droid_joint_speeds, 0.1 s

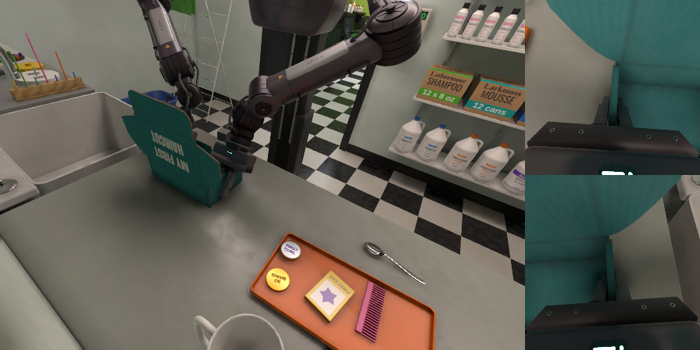R joints 63 30 -105 85 -32 -46 127, 537 -109 21, 54 -3 -84, 0 -100 4, 12. L joints 66 28 -110 86 -31 -46 131, 537 102 24, 57 2 -82, -1 -100 -3, 13. Torso joints 933. Base. Camera 914 422 475, -69 -37 -62, -53 84 9

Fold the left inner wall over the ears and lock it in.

[0.00, 0.00, 0.00, 0.00, 0.00, 0.00, 0.00, 0.89, -0.04, -0.05, 0.00, -0.07, 0.03, 0.00, -0.02, 0.89, -0.001, 0.000, 0.000, 0.00]
